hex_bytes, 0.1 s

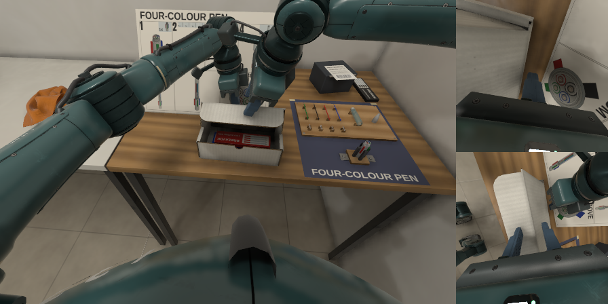R 49 264 380, -21 90 37, 11 -35 93, 40. L 28 374 506, 20 98 -3, 13 0 99, 0. Base. Camera 1201, 0 75 66, 100 0 0

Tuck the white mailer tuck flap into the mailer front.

7FA7EE843800800800A2E7FF7F47FD800800800F89800800800
